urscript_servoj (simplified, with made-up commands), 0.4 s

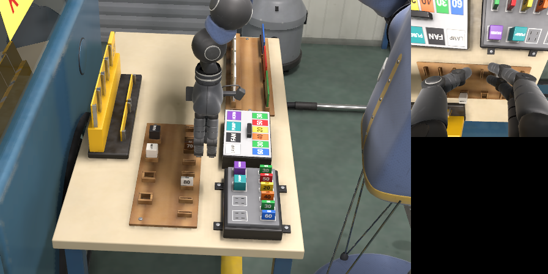R joints 126 1 -107 109 -62 28 104, 568 210 105, 0 1 -100, -12 99 1, 33, tips 0 -28 176, 15 27 178, -15 27 178. Torso joints 505. Camera 387 1488 1067, 11 -80 -59, -99 -16 3
servoj([2.1904, 0.0132, -1.8590, 1.9072, -1.0885, 0.4890, 1.8069])
rq_move(200)
set_thumb([0.000, -0.028, 0.176])
set_index([0.015, 0.027, 0.178])
set_middle([-0.015, 0.027, 0.178])
set_torso([0.505])

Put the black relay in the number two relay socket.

servoj([2.1910, 0.0957, -1.9564, 1.8393, -1.0964, 0.5007, 1.6267])
rq_move(198)
set_thumb([0.000, -0.029, 0.177])
